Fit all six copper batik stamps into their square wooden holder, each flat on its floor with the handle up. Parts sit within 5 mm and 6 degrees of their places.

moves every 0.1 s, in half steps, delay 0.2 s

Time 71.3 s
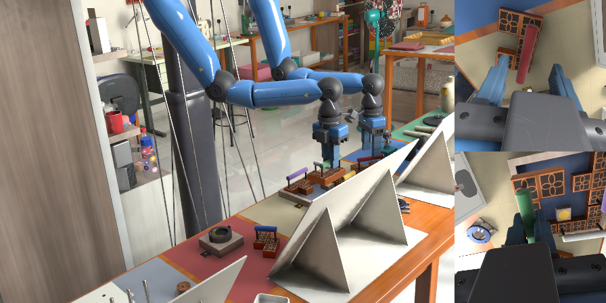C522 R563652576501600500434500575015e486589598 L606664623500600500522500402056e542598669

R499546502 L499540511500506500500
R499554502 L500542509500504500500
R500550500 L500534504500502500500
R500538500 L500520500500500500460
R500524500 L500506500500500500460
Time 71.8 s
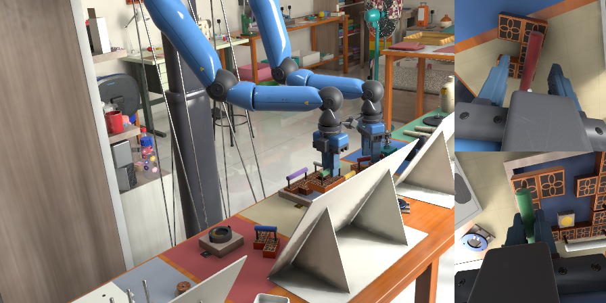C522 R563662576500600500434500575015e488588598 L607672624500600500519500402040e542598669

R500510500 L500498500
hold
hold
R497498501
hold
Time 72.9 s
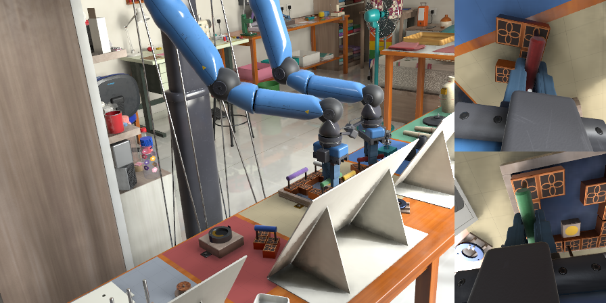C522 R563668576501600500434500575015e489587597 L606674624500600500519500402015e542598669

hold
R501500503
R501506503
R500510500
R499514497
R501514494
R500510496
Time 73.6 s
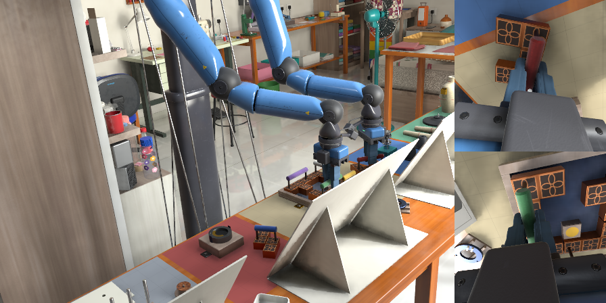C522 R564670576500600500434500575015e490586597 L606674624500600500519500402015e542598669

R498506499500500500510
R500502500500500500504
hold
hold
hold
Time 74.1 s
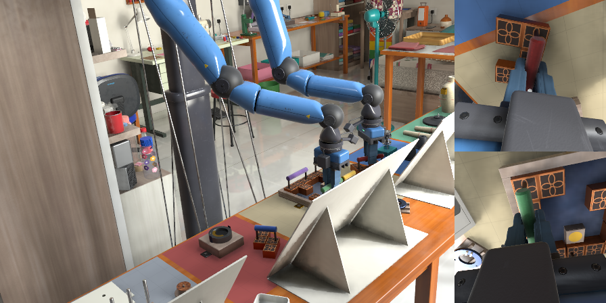C522 R564672576500600500434500575015e492585596 L606674624500600500519500402015e542598669

hold
L500492500
L499468502
L497440501500502500500
L489414495500506500500
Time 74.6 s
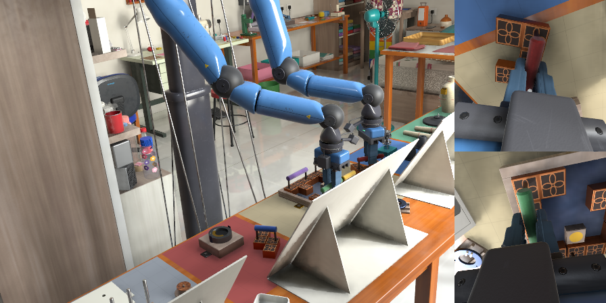C522 R564672576500600501434500575019e491586596 L606672624500600500519500402015e542598669

R498494499 L474404484500514500500
R496464498500498500500 L447422467500532500500
R489436490500490500537 L423450453502548501500
R463438465500460500500 L409472444502556501500
R433458440500430500500 L404486440499558502500
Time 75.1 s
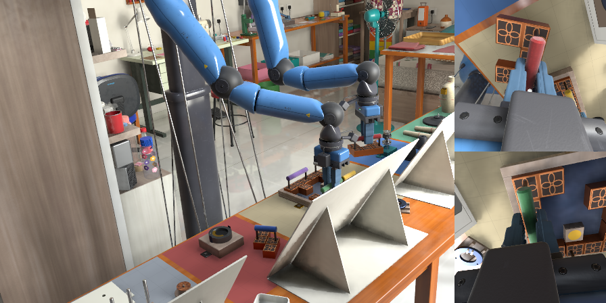C522 R564669576500600500433500575019e490587597 L600652620500600500506500400015e538599671

R421478428500418500500 L403496439499560502500
R421490423500414500500 L403498439500560500500
R421496423499414502500 L406502441500558500500
R420498425499414502500 L413506446499554502500
R420500425499414502500 L432510457499542502500
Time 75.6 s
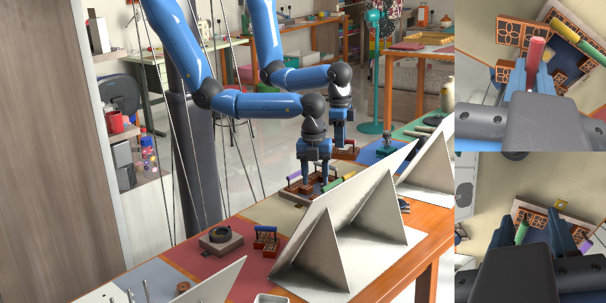C522 R545658558501600501401501514056e473594594 L572649603501600500447501415015e531600671

R422500426498414499500 L455512473499528502500
R422502426498414499500 L477508487499514502500
R422504426499414502500 L494502495500504500500
R422508426499414502500
R427514430497420501500 L500498500
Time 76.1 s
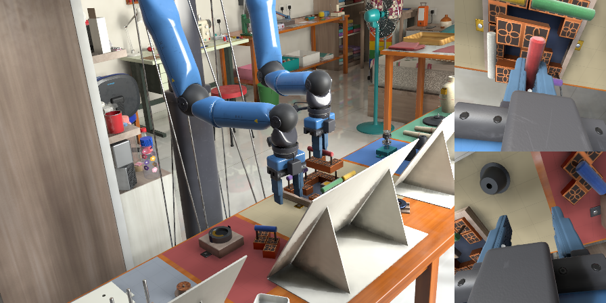C522 R525658539501600501418501443056e465596592 L559651595500600500425500433015e530599669

R447524449497440501500
R468530470499464502500
R484520486499484502500
R495506496498494499500
hold
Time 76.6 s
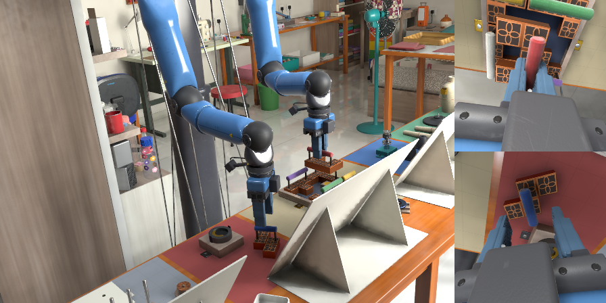C522 R508664524500600501467501405056e461596587 L558652594500600500425500434015e530599669

R501498503
hold
hold
L500498500
L500500500
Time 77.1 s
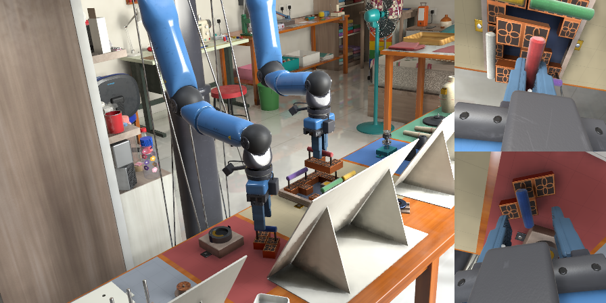C522 R508664523500600500470500405056e461596587 L558652595500600500425500434015e530599669

hold
hold
hold
R505520504500500500484 L500522500
R509540509 L501546498
R507542508 L501554498
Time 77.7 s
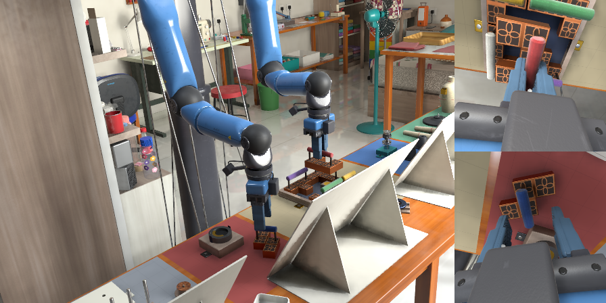C522 R508664523500600500470500405056e461596587 L559652595500600500425500434015e530599669

R503532504500500500460 L501552498500502500500
R500518500500500500460 L500540500
L499524502
R500500500 L499510502
L499502502
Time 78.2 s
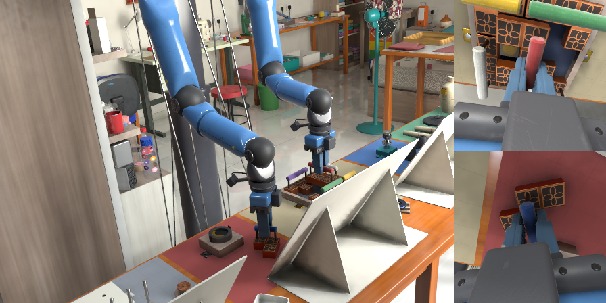C522 R509674524500600500470500405016e462595586 L559666594500600500425500434015e530599668

hold
hold
L498498499
L496498498500498500500
L498504499
R500496500 L500512500
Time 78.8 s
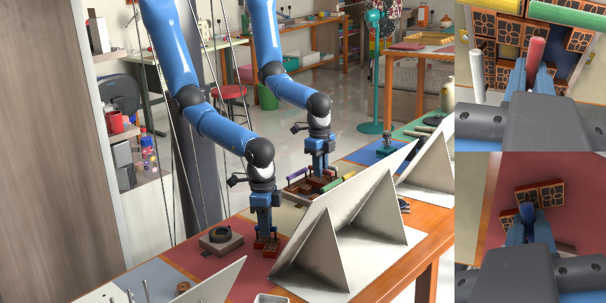C522 R509674524500600500470500405015e462595586 L558668594500600500425500434015e530599668

R499478502 L501516503
R500454500 L503514504
R501430503500498500500 L503510504
R506416511500496500500 L501506503500500500510
R519422531500486500500 L499502502500500500504
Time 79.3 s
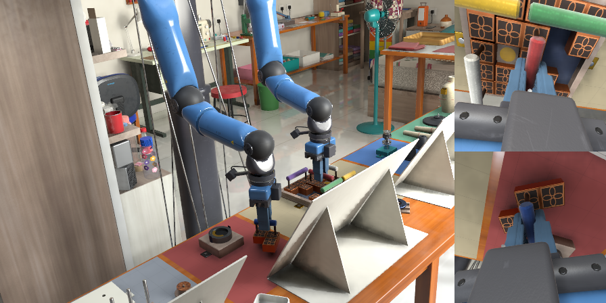C522 R509664525500600500470500404015e461596588 L559672594500600500425500434015e530599668

R533438553500474500500 L499500502
R544460567500468500500
R547476575500464500500
R550486578500464500500
R550494578502464501500 L500494500
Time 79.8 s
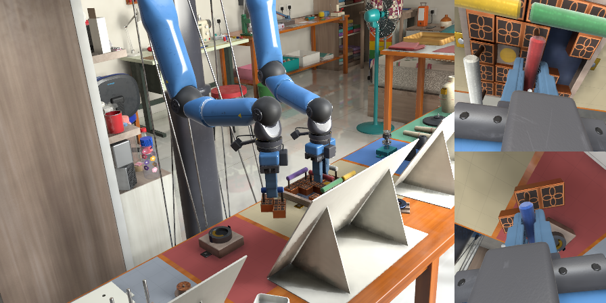C522 R519650539500600499494499400015e461597594 L559672595500600500425500434019e530599668

R550498578502462501500 L500466500
R550498578500462500500 L508440502500500500537
R549498580501462498500 L547440502
R549498580501462498500 L587454503
R551500579500464500500 L609472502
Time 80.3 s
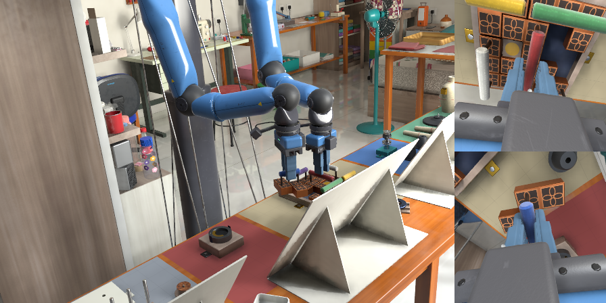C522 R533649561500600500530500405015e463598600 L563662595500600500425500434019e531599667

R552502577500464500500 L618488502
R548504573502464501500 L620496503
R542504566502468501500 L617498504
R532508550501476498500 L616498503
R519510531501486498500 L609498502
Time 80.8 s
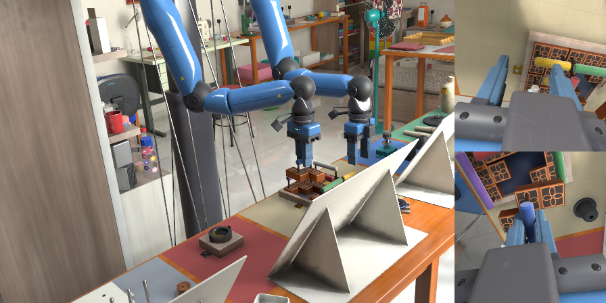C522 R546650582499600500561500421015e470596603 L595658595499600500425499434056e545594657

R507504514500494500500 L587498503
R501500503500498500500 L559498501
R500498500 L529498498
hold
L499498502
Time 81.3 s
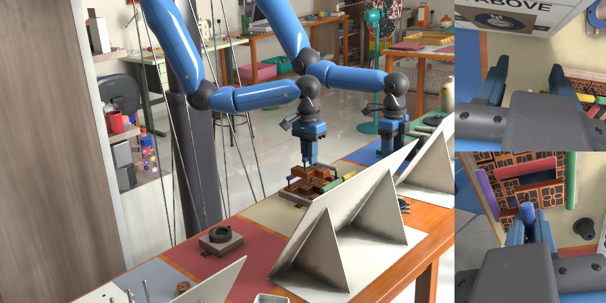C522 R549652586500600500566500425015e471596604 L616658596499600501425500434056e559587649

hold
hold
hold
R498522499
R497546496
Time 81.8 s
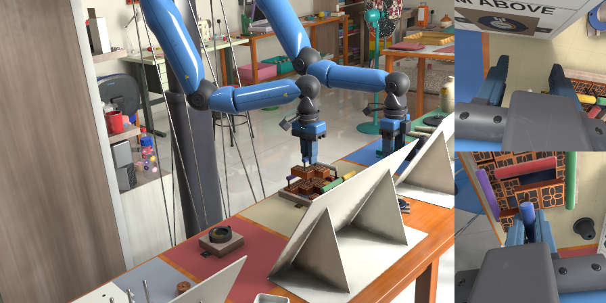C522 R549652586500600500566500425015e471596604 L616658596500600500425500434056e559587650

R496554498
R500550500
R500540500
R500526500 L500500500500502500500
R499512502
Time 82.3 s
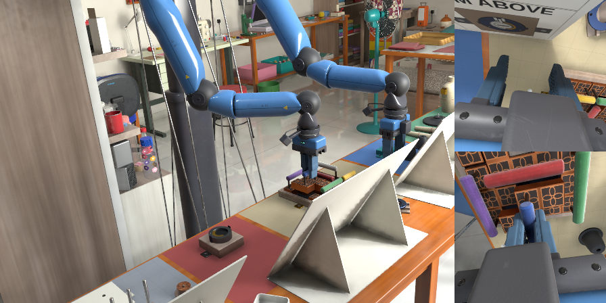C522 R549666586500600500566500425015e472596604 L616658596500600500425500434056e559588650

hold
hold
hold
R500504500
R500512500
R500514500
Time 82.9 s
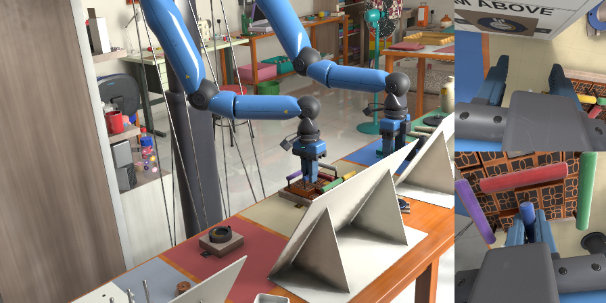C522 R549667586500600500566500425015e472596604 L616658596500600501425500434056e559587650

R500514500
R500510500
R500506500500500500510
R500502500500500500504
hold
